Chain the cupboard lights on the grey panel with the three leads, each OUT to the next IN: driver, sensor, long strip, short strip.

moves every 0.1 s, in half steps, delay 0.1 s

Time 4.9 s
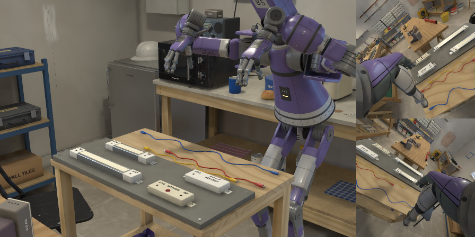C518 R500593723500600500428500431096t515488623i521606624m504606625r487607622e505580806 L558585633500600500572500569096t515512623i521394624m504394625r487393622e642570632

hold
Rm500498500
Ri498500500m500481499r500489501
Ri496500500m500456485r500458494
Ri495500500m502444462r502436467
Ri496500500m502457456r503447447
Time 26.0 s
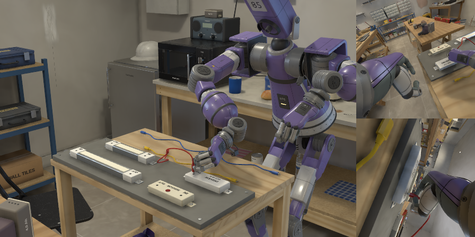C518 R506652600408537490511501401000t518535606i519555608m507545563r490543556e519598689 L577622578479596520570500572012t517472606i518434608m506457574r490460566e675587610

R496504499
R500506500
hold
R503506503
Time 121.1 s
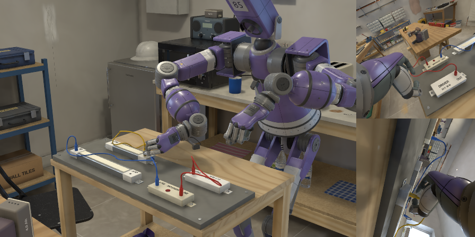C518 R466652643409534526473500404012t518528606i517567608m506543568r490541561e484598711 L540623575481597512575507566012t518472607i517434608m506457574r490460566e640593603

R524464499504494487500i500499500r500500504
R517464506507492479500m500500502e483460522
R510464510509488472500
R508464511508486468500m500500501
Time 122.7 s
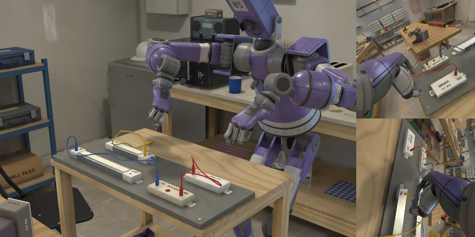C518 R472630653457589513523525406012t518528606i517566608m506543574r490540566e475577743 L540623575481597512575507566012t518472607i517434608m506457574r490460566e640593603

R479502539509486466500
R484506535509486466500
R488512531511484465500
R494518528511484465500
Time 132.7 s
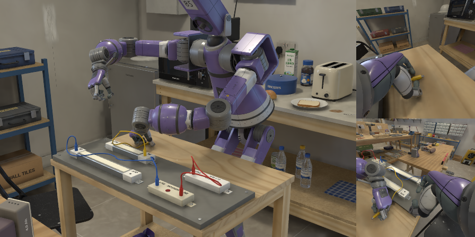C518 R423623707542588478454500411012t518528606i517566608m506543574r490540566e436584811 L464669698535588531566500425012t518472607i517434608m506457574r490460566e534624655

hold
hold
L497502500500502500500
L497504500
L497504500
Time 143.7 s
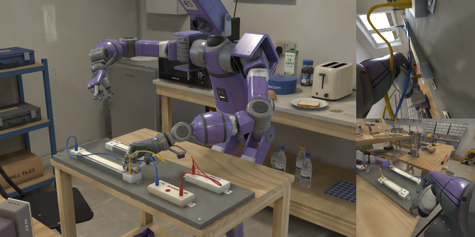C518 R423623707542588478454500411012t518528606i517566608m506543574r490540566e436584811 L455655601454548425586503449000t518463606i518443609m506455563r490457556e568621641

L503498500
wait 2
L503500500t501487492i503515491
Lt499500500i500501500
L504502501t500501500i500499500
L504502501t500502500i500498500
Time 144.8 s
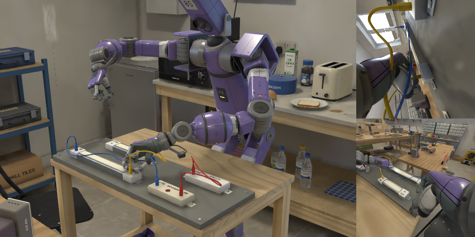C518 R423623707542588478454500411012t518528606i517566608m506543574r490540566e436584811 L455655602454547425586503449003t518465606i518440609m506455563r490457556e569621641

L512474519t499508501i499491499m500500506r500502506
L516460529t500503501i500498500m500500506r500502506
L522444540t499508501i499494500m500500506r500501505
L527432549t499510500i499492500m500501505r500500504
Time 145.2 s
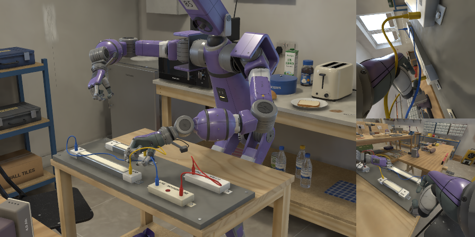C518 R423623707542588478454500411012t518528606i517566608m506543574r490540566e436584811 L458648606454547425586502449012t518472607i517434608m506455570r490460562e574621640

L534424556t499509500r500500503
L537422561
L541426569t500501500
L544438574
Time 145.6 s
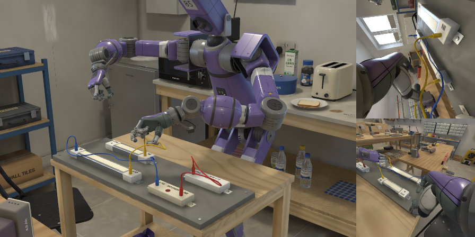C518 R423623707542588478454500411012t518528606i517566608m506543574r490540566e436584811 L466632618454547425586503449025t517481607i516426608m506456574r490460566e582617639

L545446576
L543454573
L534466559
L522480537
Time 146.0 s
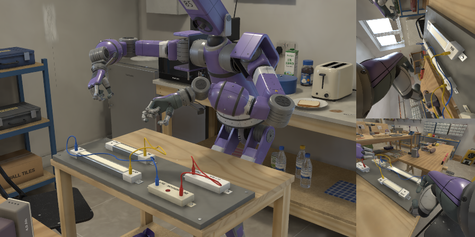C518 R423623707542588478454500411012t518528606i517566608m506543574r490540566e436584811 L475621634454547425586503449025t517481607i516425608m506456574r490460566e587615639

L508490517
L503496506
hold
hold
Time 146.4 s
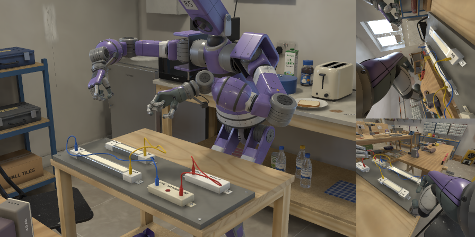C518 R423623707542588478454500411012t518528606i517566608m506543574r490540566e436584811 L477619637454547425586503449025t517481607i516425608m506456574r490460566e587615639

hold
hold
hold
hold
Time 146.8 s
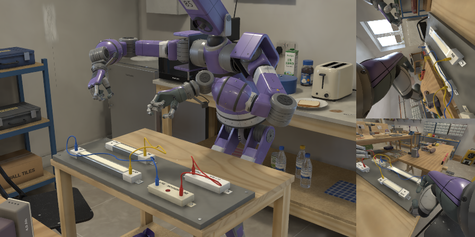C518 R423623707542588478454500411012t518528606i517566608m506543574r490540566e436584811 L477619637454547425586503449025t517481607i516425608m506456574r490460566e587615639

hold
hold
hold
hold
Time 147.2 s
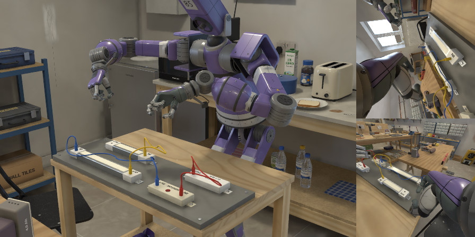C518 R423623707541588478454500411012t518528606i517566608m506543574r490540566e436584811 L477619637454547425586503449025t517481607i516425608m506456574r490460566e587615639

done
